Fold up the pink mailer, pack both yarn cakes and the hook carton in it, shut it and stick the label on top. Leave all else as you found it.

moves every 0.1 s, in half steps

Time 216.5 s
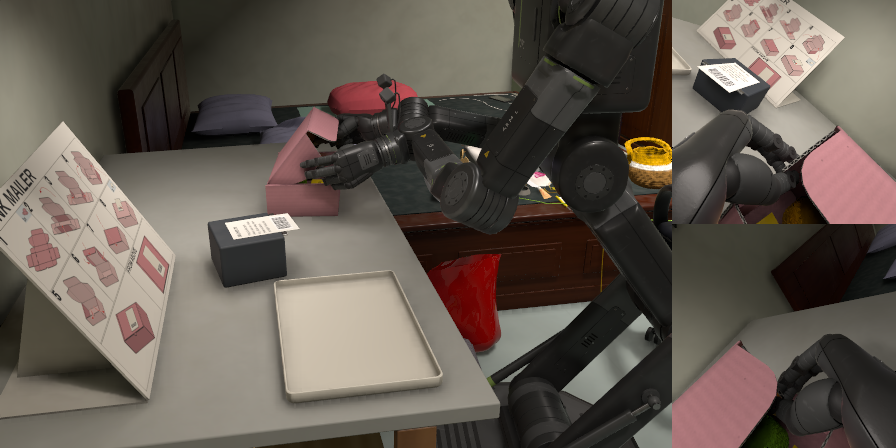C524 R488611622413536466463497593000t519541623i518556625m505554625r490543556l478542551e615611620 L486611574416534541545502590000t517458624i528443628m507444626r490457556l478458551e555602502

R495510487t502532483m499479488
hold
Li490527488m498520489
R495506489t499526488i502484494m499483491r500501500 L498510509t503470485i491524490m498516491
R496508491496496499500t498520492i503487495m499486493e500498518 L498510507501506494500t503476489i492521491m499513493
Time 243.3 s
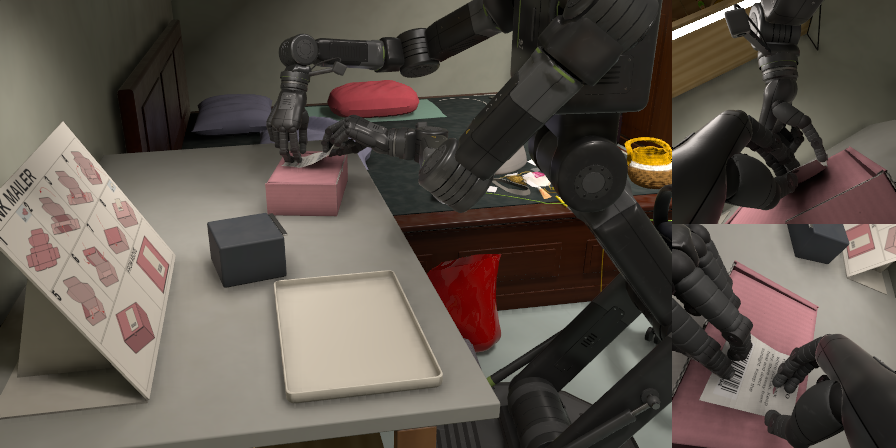C524 R477615612508597521464523410025t515525624i523564624m506566624r490540566l479539560e547569657 L495611605421556525557582493000t515460624i524448626m506446625r490458559l478459554e547595512

Ri501507502m501504502
Ri501508502m501505502
Ri501509502m501505502
Ri501510502
Ri501511502m501506502 L498500500
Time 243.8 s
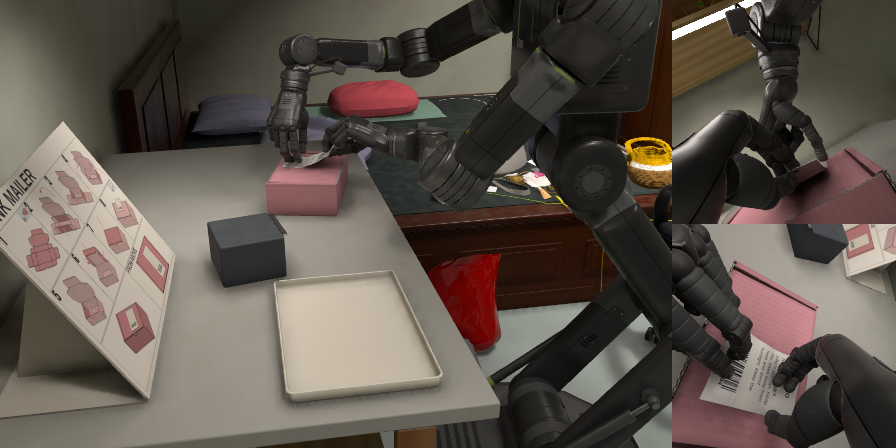C524 R477614612508597521464523410026t515525624i524565624m506567624r490540566l479539560e547569658 L495611606421556525557582493000t515460624i524448626m506446625r490458559l478459554e547595512

Ri501511502m500506503
Ri501512502
Rm500506503
Ri501513502
Rm501506503 Lt501497499m500501500
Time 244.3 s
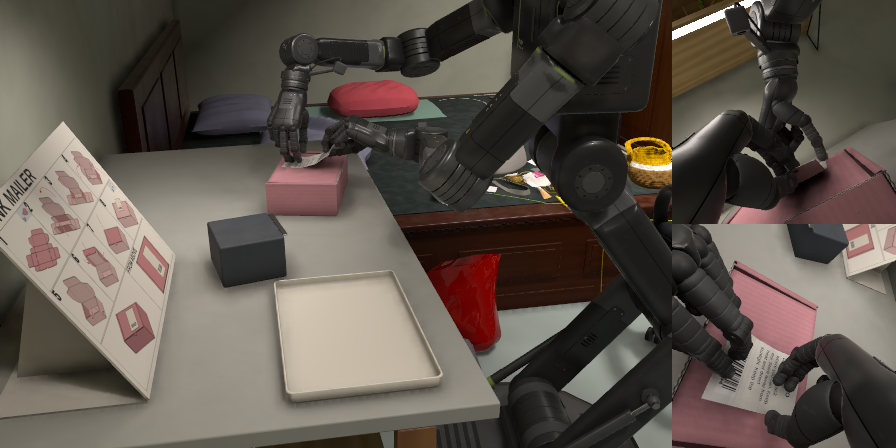C524 R477614612508597521464523410027t515525624i523566624m506568624r490540566l479539560e547569658 L495611606421556525557582493000t514460624i524448626m506446624r490458559l478459554e547595513

Ri501513502m501507503 L500498498t500499500i500501500
Ri501513502 L500496498t500501500i500499500m500499500
Ri501514502 Lt500501500i500498500m500498500
Rm500507503 L499496496t500502500i500497500m500497500
Ri502514503 L501496496t500503500i500497500m500497500
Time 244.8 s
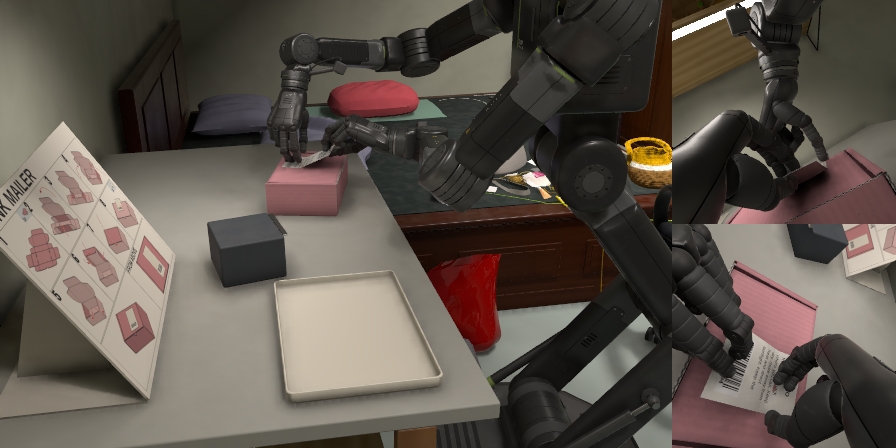C524 R477614612508597521464523410028t515525624i523567625m506568625r490540566l479539560e547569658 L495610606421556525557582493001t514462624i524446626m506445625r490458559l478459554e547595512

Rm500507504 L501494496t500506500i500493500m500494500r500500501l500500501
Lt501512500i500487500m500489501r500500502l500500502
Ri502515502 L505494497t501516499i500486500m500488501r500499503
L525496494t501514499i500491500r500499503l500500502
L548496493t500510498r500500502
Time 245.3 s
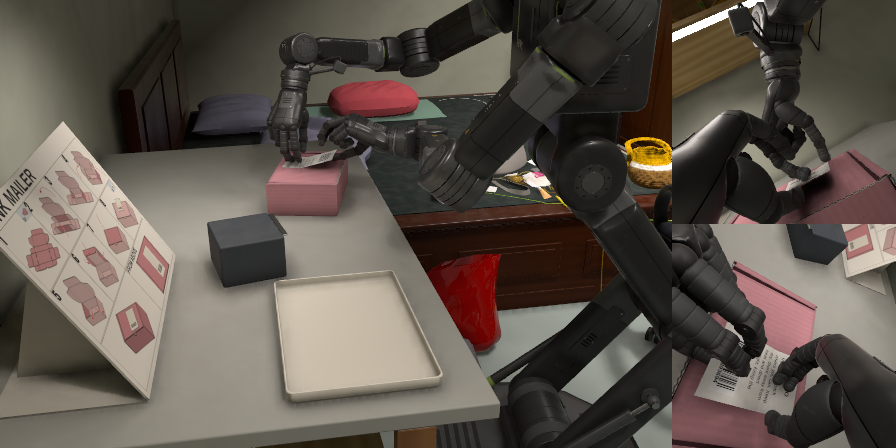C524 R477614612508597521464523409027t515525624i523567626m506568626r490540566l479539560e547569658 L495610605421556525557582493029t515476624i524432626m506432625r490458562l478459556e548595512

Ri502515501m500508502 L564498493r500500502l500500502e539528493
Ri502515501 L557498490t500497501e542528494
L552502494t500494502r500501501
L552494494t500494501r500501501e538524497
L560466492l501501501e545526498
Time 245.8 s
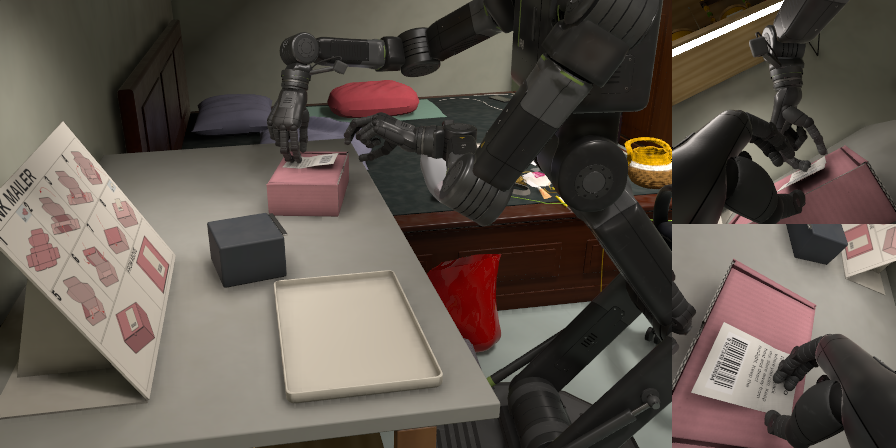C524 R477614612508597521464523409029t515525624i524569625m506569626r490540566l479539560e547569658 L511609603421556525557582493033t515478625i524430626m506430625r490459564l478459558e556602510

L564438491r500501501e537520501
Ri501514502 L544446494e517508504
L516476496r500501501l501501501
hold
Ri502513501
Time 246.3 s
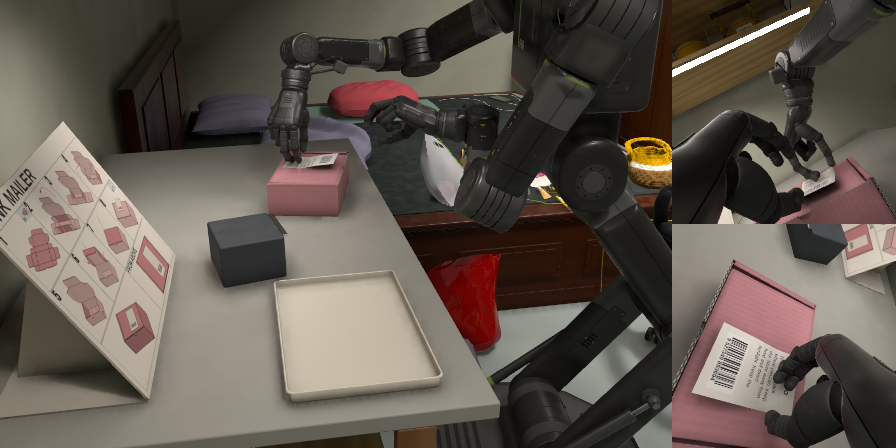C524 R477614612508597521464523410029t515525624i524569626m506570626r490540566l479539560e547569658 L520600602421556525557582493031t515477624i524430626m506430625r490460566l479461560e561604510

hold
Rm501505501
Rm501505502
L496500499
Ri501512502m500505502
L495500497
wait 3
R503494497
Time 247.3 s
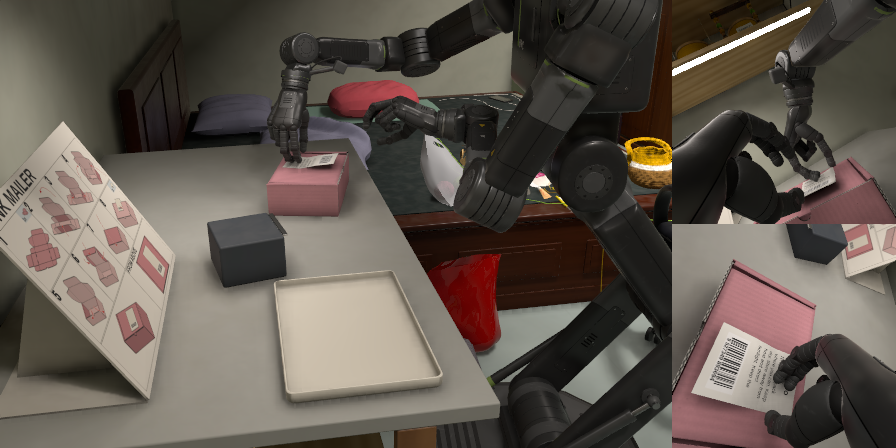C524 R477614612508597521464523410029t515525624i524569625m506569626r490540566l479539560e547569658 L520600602421556525557582493031t515477624i524430626m506430625r490460566l479461560e561604510

R513472493
R540470488m500503501
R563482489i500495500m500496499
R556506493i499489498m500495498
R526522498i499490498
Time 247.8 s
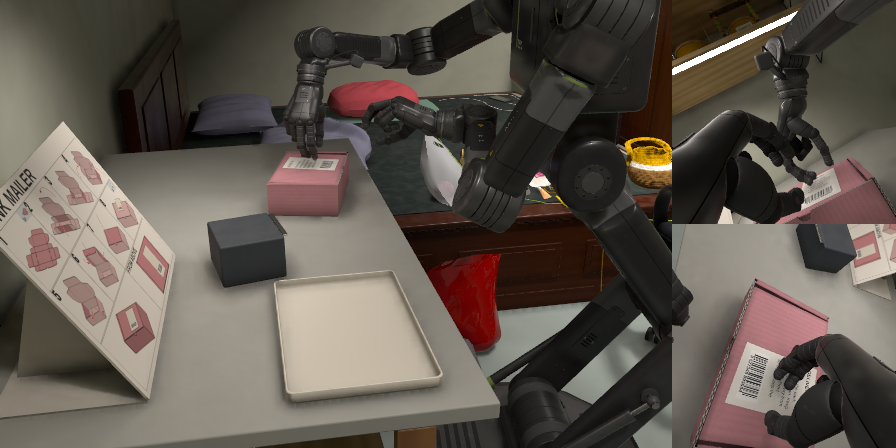C524 R487611611509597523464524410031t515525624i524572626m506570626r490540566l479539560e552569663 L519601602421556525557582493031t515477624i524430626m506430625r490460566l479461560e561604509

R504530499i499494499
R498530499
R499518496i500499500
R502510500
R503488503i500504501m500502501
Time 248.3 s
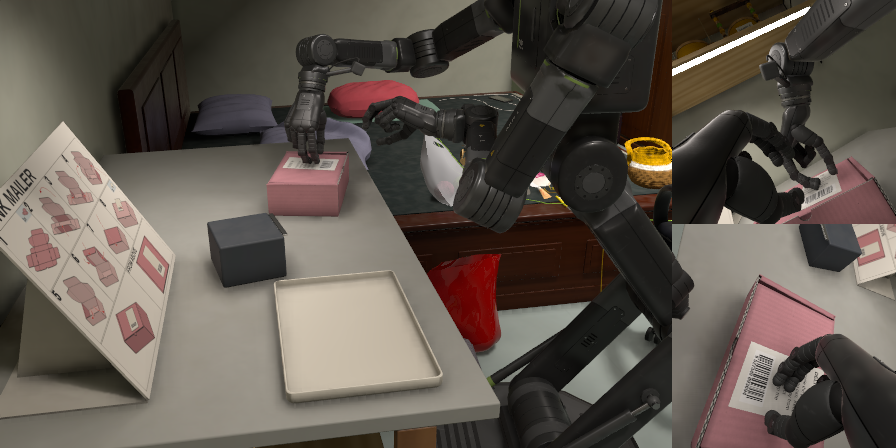C524 R487615610508597522464523410027t515525624i523566625m506567625r490540566l479539560e553570662 L519601602421556525557582493031t515477624i524430626m506430625r490460566l479461560e561604510

R507466503
R536464496e514482523
R566482491
R558508492i500499500
R528522495
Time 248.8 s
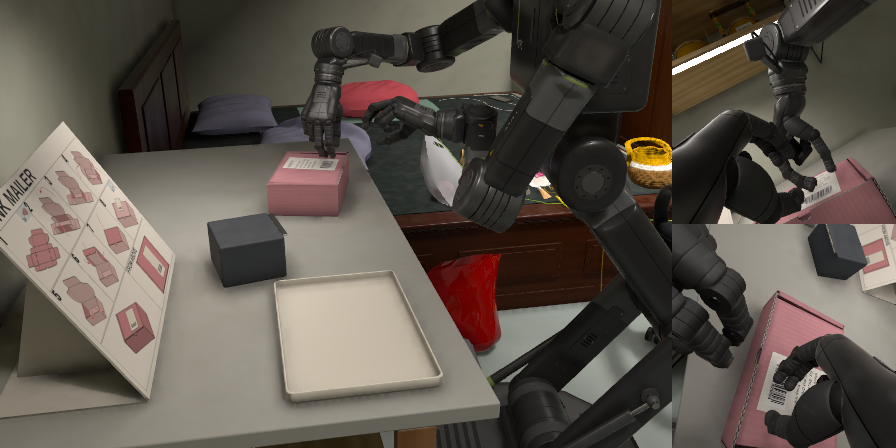C524 R496611609509597523464524410029t515525624i524569626m506569625r490540566l479539560e558568667 L519601602421556525557582493031t515477624i524430626m506430625r490460566l479461560e561604509

R504530499
R498530499
R498520499
hold
Ri500504501
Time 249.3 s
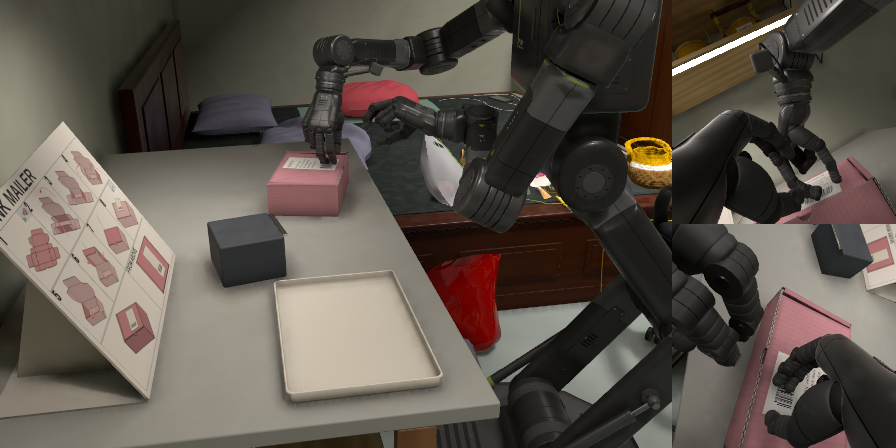C524 R496615609508597522464523410026t515525624i523565625m506567624r490540566l479539560e559570667 L519601602421556525557582493031t515477624i524430626m506430625r490460566l479461560e561604509

L498500500
Ri501505501m500503501
Ri501506501
Rm500504501
R500498502i501507502m500504502 L499492478
R500474502 L500478440
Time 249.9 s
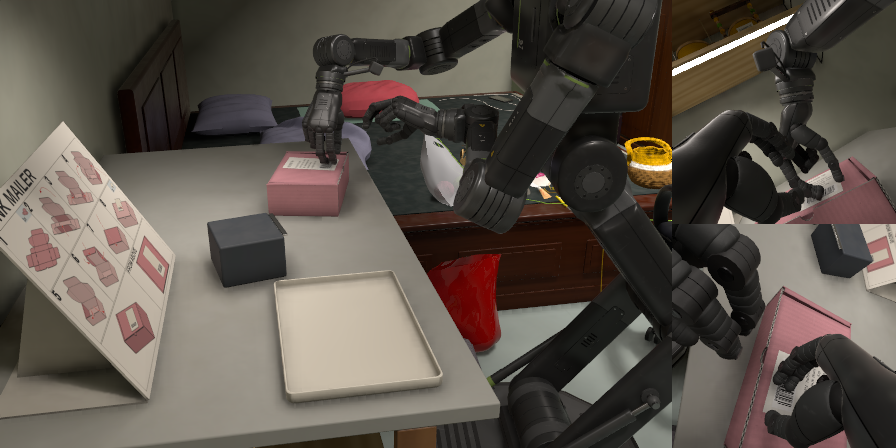C524 R497614609509597522464524410029t515525624i524569625m506569625r490540566l479539560e559570667 L519600600421556525557582493031t515477624i524430626m506430625r490460566l479461560e561604509

R500450500i501507502m500503502 L501466407e489502420
R499434496i500501500m500499500 L502460395e487496411
R501442512499506502500i499497499m500498499 L500468416
R504460542491516506500i499496499 L501482454
R504474569486524511500 L501494487
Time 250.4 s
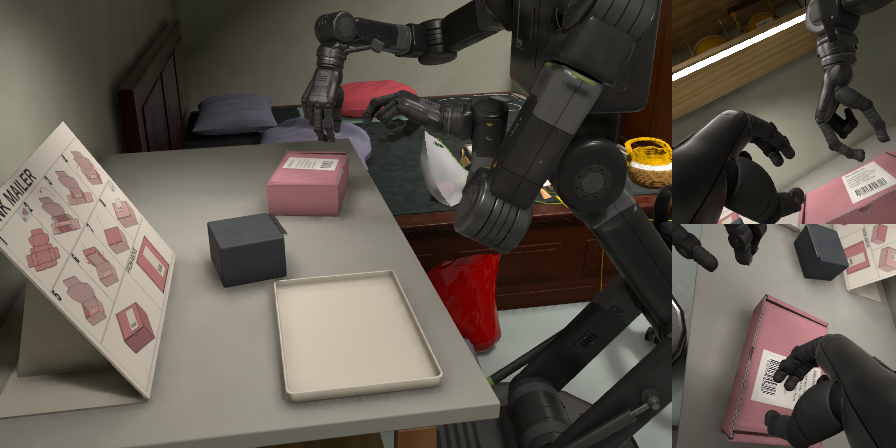C524 R497603614508598518458520412029t515525624i524570626m506569625r490540566l479539560e560565671 L519593582422557526557582493031t515477624i524430626m506430625r490460566l479461560e559604491

R504480579484528512500
R504480577484530512500i500499500
R503478573484530512500
R503478571485530514500
R503480573485528514500
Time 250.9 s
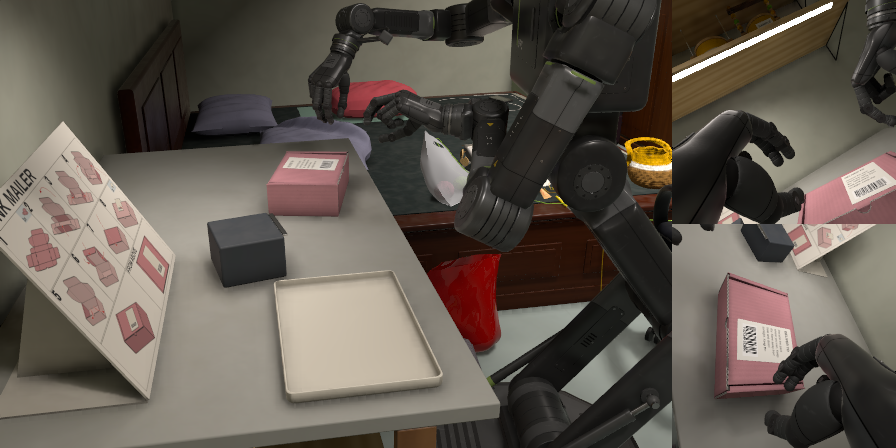C524 R497598633499600504435502424029t515525624i524569626m506569625r490540566l479539560e579557682 L519593582421556525557582493031t515477624i524430626m506430625r490460566l479461560e559604491

R505480575485528514500
R505480575482528512500
R505480573482530512500
R503482573484530512500
R502484559488524511500
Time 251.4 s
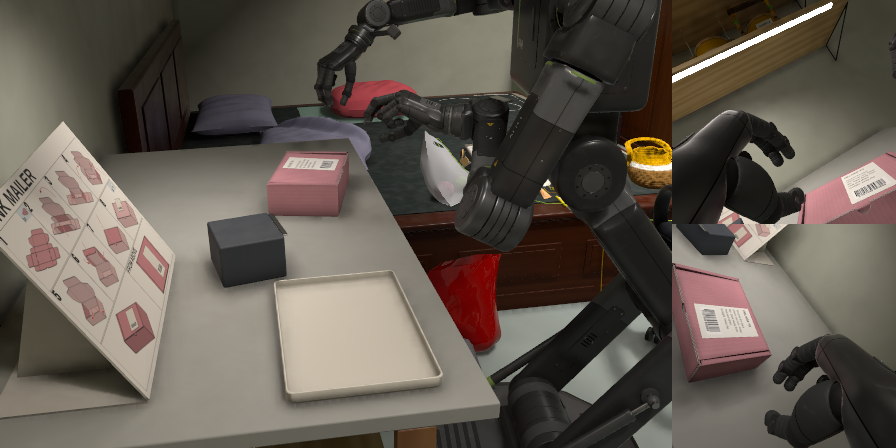C524 R498593651488599492419485443029t515525624i524568626m506569625r490540566l479539560e595539689 L520593582421556525557582493031t515477624i524430626m506430625r490460566l479461560e559604491

R500490533
hold
hold
hold
hold
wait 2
